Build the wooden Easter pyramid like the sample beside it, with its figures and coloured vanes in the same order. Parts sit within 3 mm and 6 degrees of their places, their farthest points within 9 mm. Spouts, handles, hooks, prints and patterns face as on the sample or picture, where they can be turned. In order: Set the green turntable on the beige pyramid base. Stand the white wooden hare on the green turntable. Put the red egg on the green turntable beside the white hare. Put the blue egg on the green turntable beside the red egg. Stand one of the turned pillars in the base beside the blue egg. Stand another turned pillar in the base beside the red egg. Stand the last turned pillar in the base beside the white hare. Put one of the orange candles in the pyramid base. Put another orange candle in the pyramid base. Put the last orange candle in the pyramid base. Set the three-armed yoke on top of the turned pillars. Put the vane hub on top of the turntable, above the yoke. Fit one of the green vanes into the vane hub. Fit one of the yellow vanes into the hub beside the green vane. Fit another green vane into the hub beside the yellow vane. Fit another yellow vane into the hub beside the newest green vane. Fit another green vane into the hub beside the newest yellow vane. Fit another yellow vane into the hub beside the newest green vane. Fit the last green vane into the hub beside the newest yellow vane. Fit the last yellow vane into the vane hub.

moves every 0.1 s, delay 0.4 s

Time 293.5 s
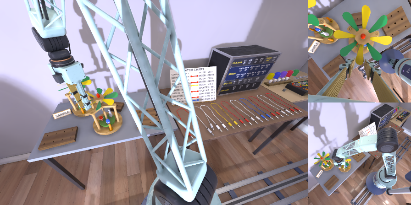C539 R396614380500600500590500456040e469457321

hold
R499500500
R499499500
hold
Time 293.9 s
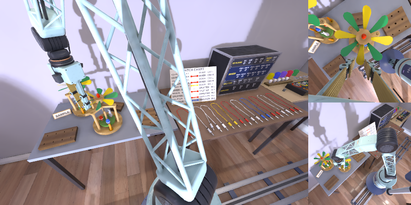C539 R396614380500600500590500456040e468457322

R499499500
hold
R499500501
hold
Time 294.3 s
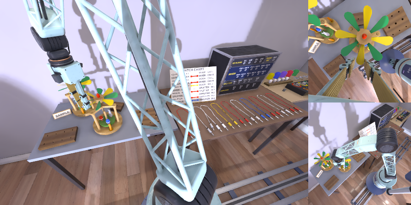C539 R395614380500600500590500456040e468457321

hold
hold
hold
hold
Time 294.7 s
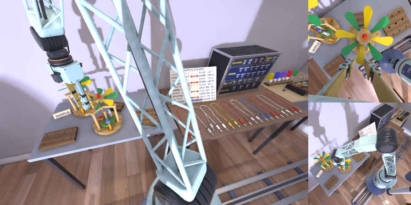C539 R395614381500600500590500456040e468457322

R501500499
R502500499
R503500499500500500540
R502499499500500500540
R501496499500500500540
R500488500500500500540
R500479501500499500540
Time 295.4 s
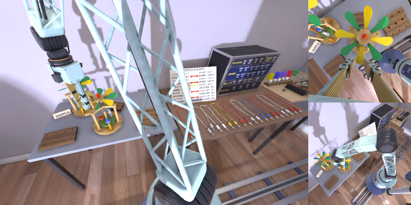C539 R396614380500600500590500456040e468457321

R504467506502494500540
R509460512503488500540
R514456522502482500540
R517457530500480499540
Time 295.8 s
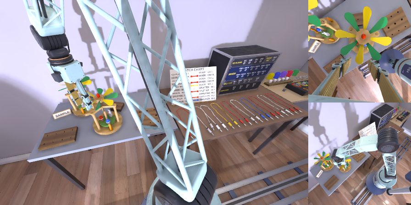C539 R396610380500600500590500456087e471456319

R517463531498482499539
R514469527498486498500
R509481519499492498500
R505491511
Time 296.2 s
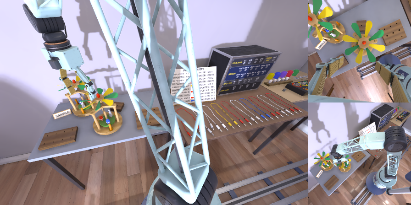C539 R400593387499600503597502474145e480452316

R502498504500500499500
hold
hold
hold
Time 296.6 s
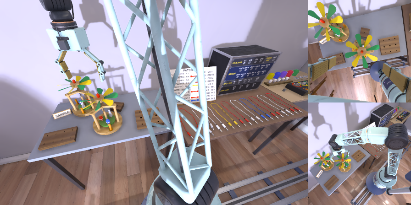C539 R405582396499600500600501491176e482452318

hold
hold
hold
hold
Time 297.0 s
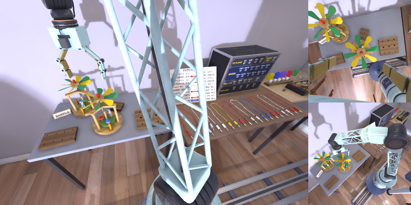C539 R405582397500600500600500491176e482452319

hold
hold
hold
hold
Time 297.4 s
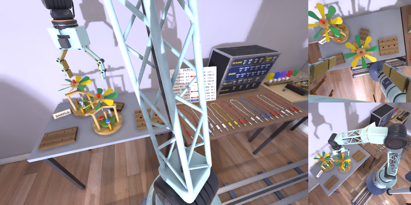C539 R405582397500600500600500491176e482452319

hold
hold
hold
hold
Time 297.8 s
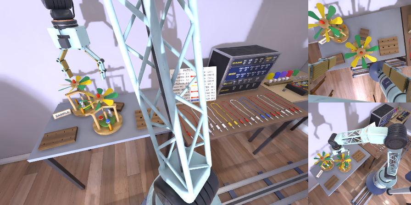C539 R405582397500600500600500491176e482452319

done
